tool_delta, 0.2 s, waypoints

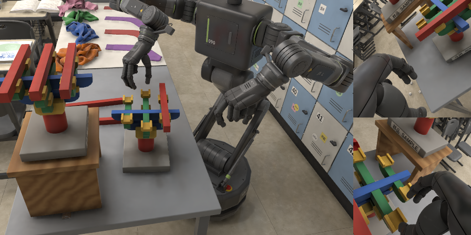R -98 531 903, 14 97 -21, -78 -2 -63, 43, tips 15 18 124, 24 76 125, 6 76 126, -10 40 66, -21 39 59. L 187 500 668, 0 100 0, 99 0 13, 50, tips 15 -14 125, 24 -79 125, 7 -79 125, -10 -40 66, -21 -39 59. Base. Camera 1571, 3 60 80, 100 -5 0

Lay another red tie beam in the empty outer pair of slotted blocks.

R430507504510501466499t500500500i500500500m500500500r500500500l500500500 L500500500500500499499t500501500i500500501m500500500r500499500l500500500 B500500500
